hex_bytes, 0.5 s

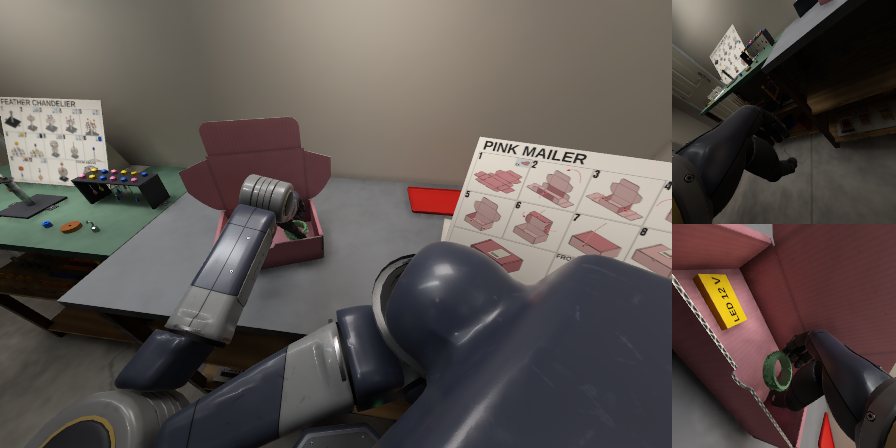R -101 386 443, 35 90 25, -48 -5 87, 56, tips 14 11 124, 21 83 126, 4 81 125, -13 76 122, -28 79 109. L -496 493 -83, -6 97 25, 24 26 -93, 34, tips 15 -23 124, 21 -71 125, 4 -72 125, -13 -71 122, -28 -73 109. Base. Head -50 40. Camera 1237, 0 64 77, 100 0 0

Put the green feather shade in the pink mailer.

8997F394A8008008009237ED7A780980583A806800800800800800800800800800800800800800800800A5E800800800800800800800800800800800800800800800800800800800800
